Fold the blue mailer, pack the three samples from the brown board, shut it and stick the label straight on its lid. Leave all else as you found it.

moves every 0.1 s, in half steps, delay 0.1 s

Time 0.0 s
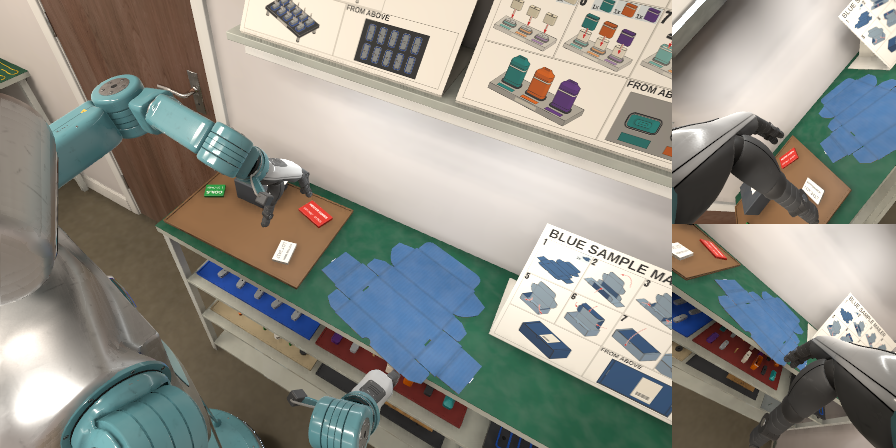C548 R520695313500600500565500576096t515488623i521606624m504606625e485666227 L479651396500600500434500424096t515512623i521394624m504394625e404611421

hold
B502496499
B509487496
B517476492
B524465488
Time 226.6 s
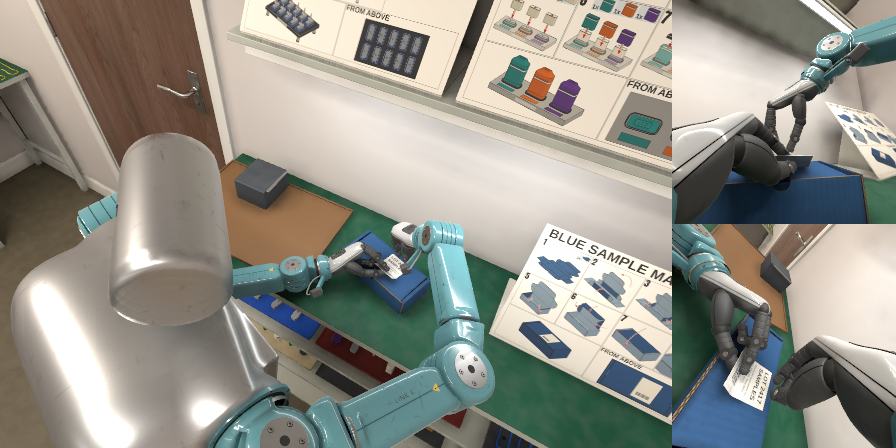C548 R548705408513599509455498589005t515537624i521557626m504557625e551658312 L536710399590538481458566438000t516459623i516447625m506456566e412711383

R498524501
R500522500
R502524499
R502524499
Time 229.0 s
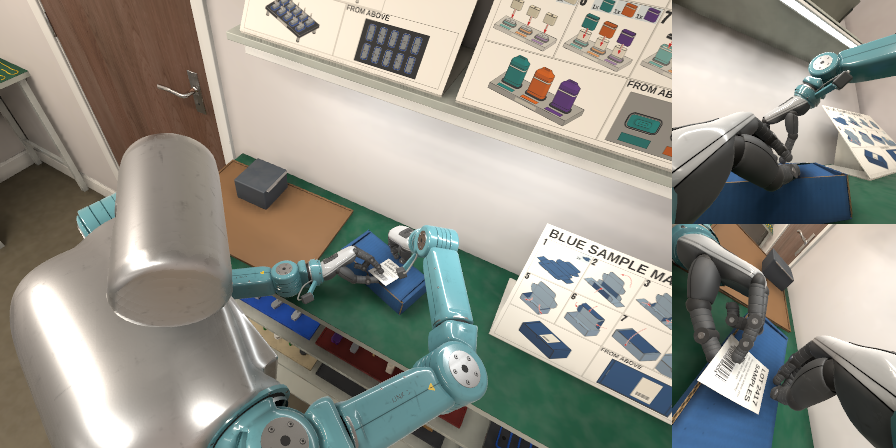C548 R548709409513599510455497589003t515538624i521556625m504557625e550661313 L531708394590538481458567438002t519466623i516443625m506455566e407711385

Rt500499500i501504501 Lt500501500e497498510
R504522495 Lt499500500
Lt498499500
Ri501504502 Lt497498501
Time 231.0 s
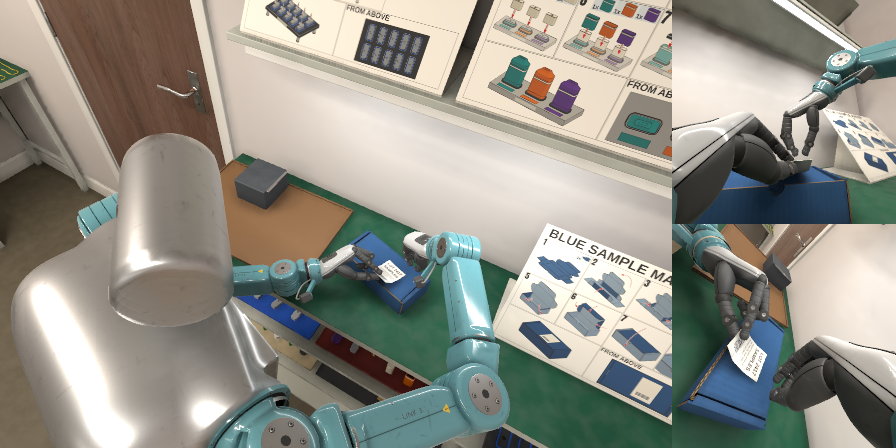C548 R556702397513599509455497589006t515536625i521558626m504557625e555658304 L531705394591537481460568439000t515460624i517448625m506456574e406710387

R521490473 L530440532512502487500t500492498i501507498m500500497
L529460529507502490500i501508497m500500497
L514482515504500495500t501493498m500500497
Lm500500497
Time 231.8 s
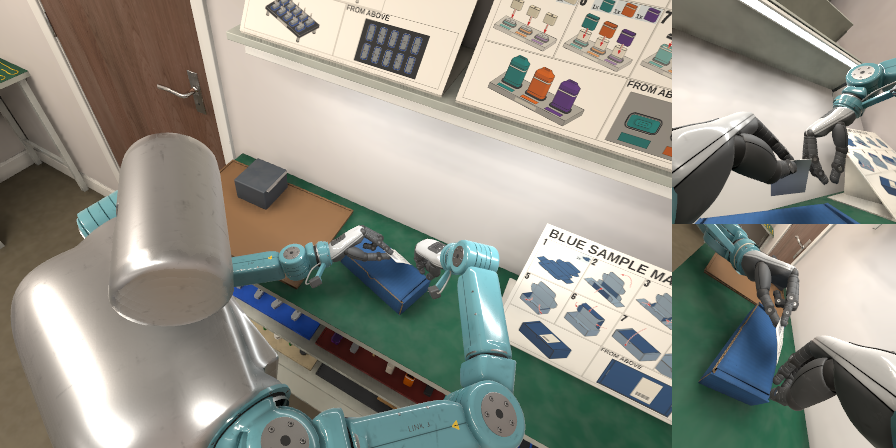C548 R560700391513599509455498589004t515537625i521556625m504557625e557657296 L536693400594531483465575444000t515459624i517448626m506456566e412709391

L498500499m500499498
Lt501492497m500499498
Li501510496
Lt501491497
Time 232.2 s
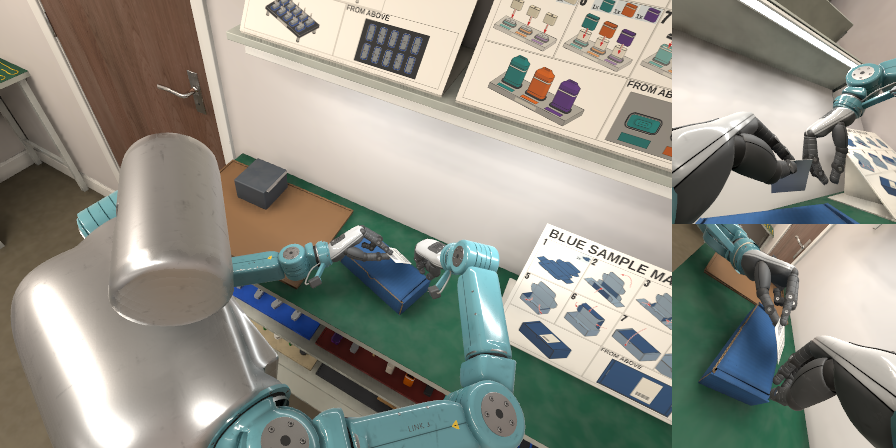C548 R560700391513599509455498589004t515537625i521556625m504557625e557657296 L536693400594531483465575444000t515459624i517448626m506455563e412709391

hold
hold
L499526498501486504500e499510468
L497548497500474508500e499514446
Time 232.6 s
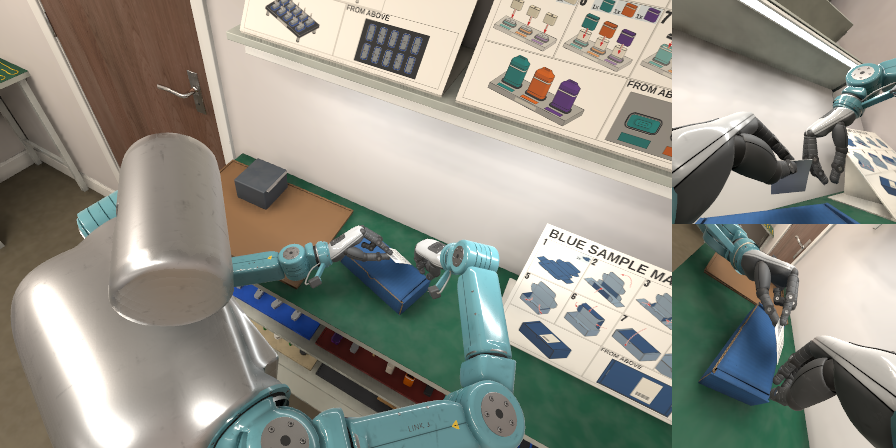C548 R560700391513599509455498589004t515537625i521556625m504557625e557657296 L536694400594531484466575444000t515459624i517449625m506455563e412709391

L495548494498480508500e496510463
L495536494496494505500e492500498
L495532496494500507500e491498510
L495528494493500508500
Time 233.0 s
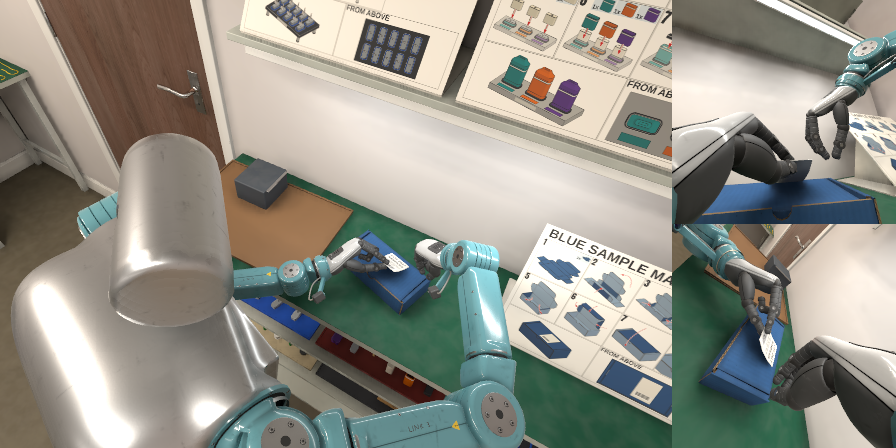C548 R560700391513599509455498589004t515537625i521556625m504557625e557657296 L535704399593536494468573439000t515459624i517449625m506455563e411711384

R500500500 L494528492490500512500
L493528494490500512500
L497518497494500507500
hold
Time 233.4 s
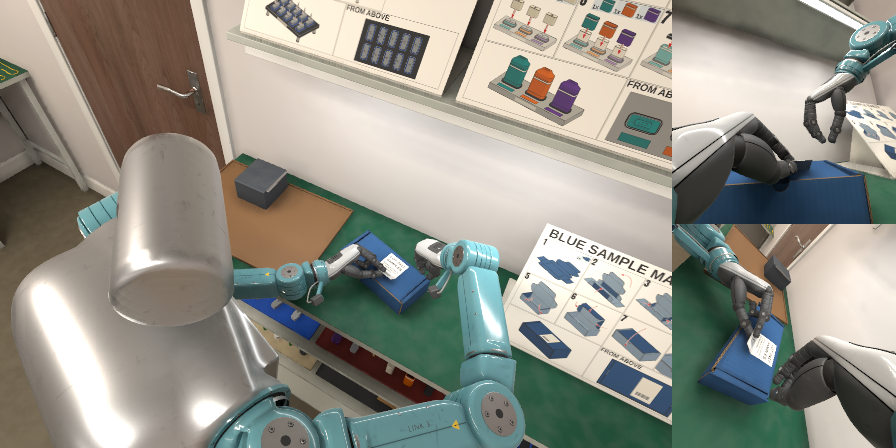C548 R560700391513599509455498589004t515537625i521556625m504557625e557657297 L534709398590542492463566435000t515459624i517449625m506455563e409711387

hold
hold
R490502512
R479502527
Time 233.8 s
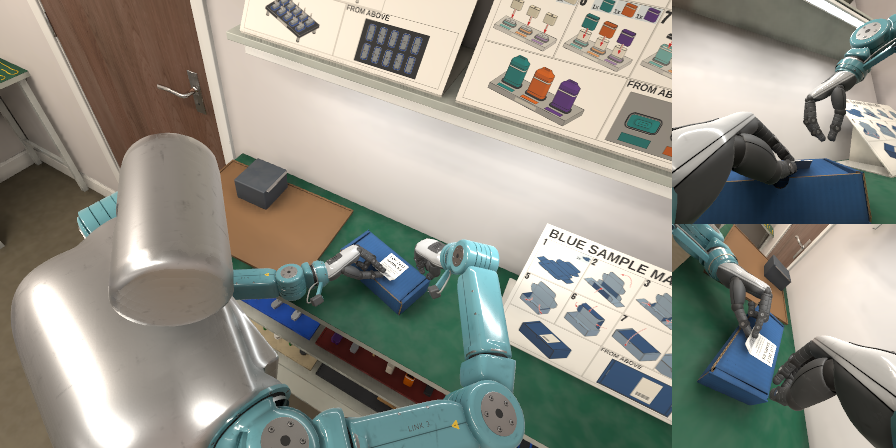C548 R560700392513599509455498589004t515537625i521556625m504557625e557657297 L534710398590542492463566434000t515459624i517449625m506455563e409711387

R467504542
R458506552
R454510557
R457518554
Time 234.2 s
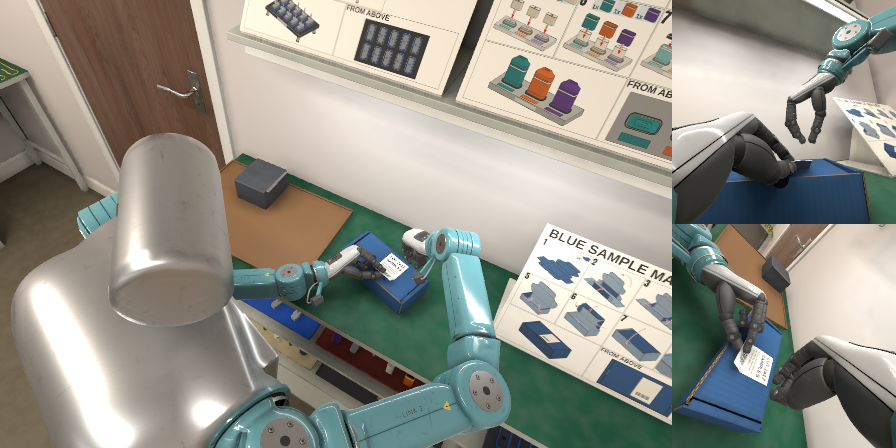C548 R553701401513599509455498589004t515537625i521556625m504557625e555657304 L534710398590542492463566434000t515459624i517449625m506455563e409711387

R470528537
R484536518
R494532507
R499524502
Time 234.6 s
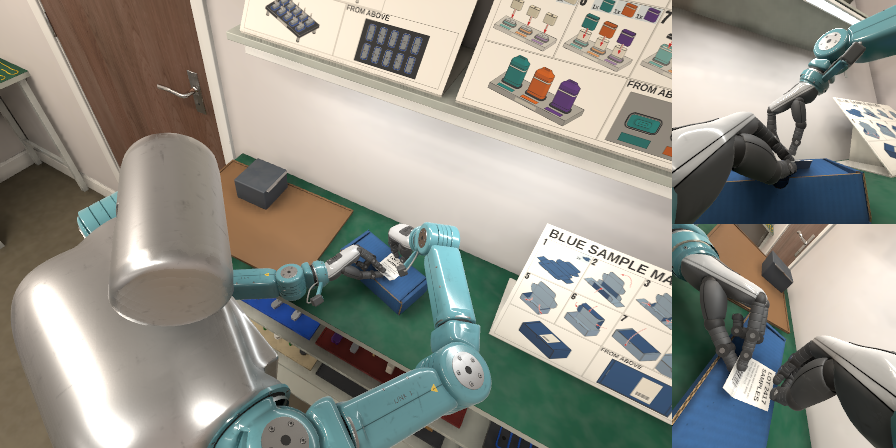C548 R547707408513599509455498589004t515537625i521556625m504557625e550660312 L534710398590542492463566434000t515459624i517449625m506455563e409711387

R502522501e500504500
R500522500
R502524499 Lt503490497
R502524499
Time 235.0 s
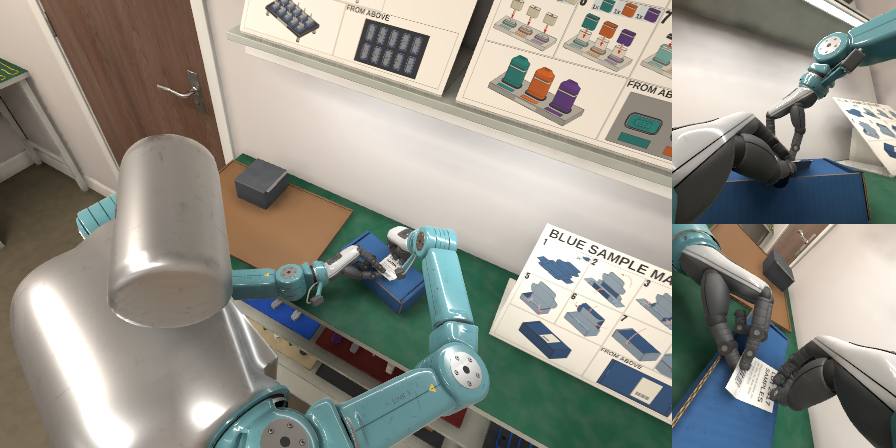C548 R547709408513599510455497589005t515536625i521556625m504557625e550660313 L534710398590542492463566434000t514459624i517449625m506455563e409711387

Rt500501500
hold
Rt501502500i500501501
Lt502495498i501505498
Lt500501500i500501500
L500498500i500499500
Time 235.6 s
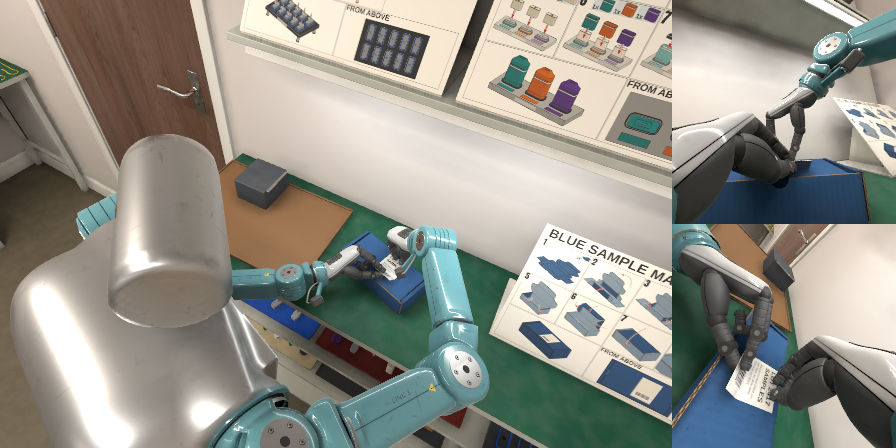C548 R547709408513599509455497589005t515536625i521555625m504557625e550660313 L533710398590542492463566434000t515459624i517448626m506455563e409711387

Rt501503499 Lt500502500i500499500
L496496499t501502500i500498500
Ri500502501 L495496496t502503500i500497500
Ri500503501 L492496493t502506500i499493500m500501504
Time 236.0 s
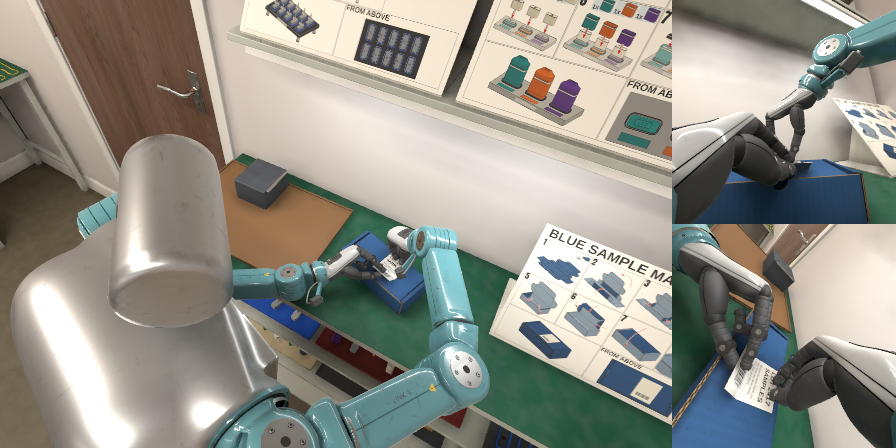C548 R547709408513599510455497589005t515536625i521555625m504557625e550660313 L533709398590542492463566435000t512461624i517446626m506455563e409711387

Rt501504499 L490498493t504507500
L490498493t505508500m500501508
Rt501505499i500504501 L488498490t505508501i499498500
L485500487t506508501
